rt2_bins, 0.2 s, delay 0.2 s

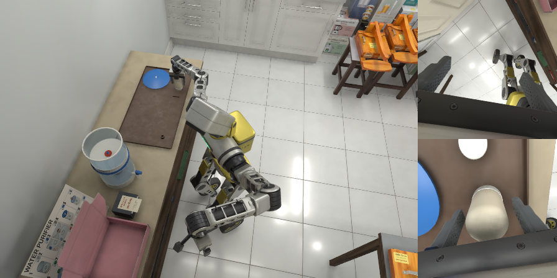R -69 -740 57, 0 0 -100, -79 61 0, 77. L 369 400 508, 0 0 -100, 0 -100 0, 110. Base. Camera 469 626 1591, -27 -46 -85, -87 49 1

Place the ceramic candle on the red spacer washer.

0 128 128 133 128 128 128 158 128 128 128 128 128 128 0 128 128 128
